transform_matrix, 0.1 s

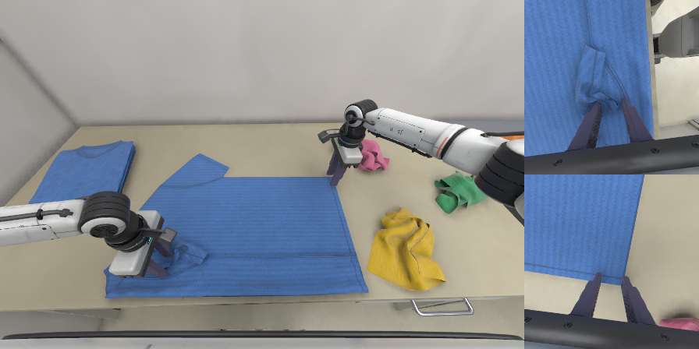R 584 -253 831, -1 0 -100, 100 2 -1, 38. L 295 260 821, -3 0 -100, -100 -2 3, 38. Base. Head 0 50. Camera 146 0 1369, 64 0 -77, 0 -100 0
right matrix: -0.018 1.000 -0.006 0.584 1.000 0.018 0.004 -0.253 0.005 -0.006 -1.000 0.831; gripper: 0.038
left matrix: 0.017 -0.999 -0.031 0.295 -1.000 -0.017 0.001 0.260 -0.002 0.031 -1.000 0.821; gripper: 0.038
base: 0.000 0.000 0.000
head: 0.001 0.873

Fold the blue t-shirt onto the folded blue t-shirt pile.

right matrix: -0.017 1.000 -0.002 0.584 1.000 0.017 0.003 -0.253 0.003 -0.002 -1.000 0.831
left matrix: 0.017 -0.999 -0.033 0.295 -1.000 -0.017 0.000 0.261 -0.001 0.033 -0.999 0.819; gripper: 0.039
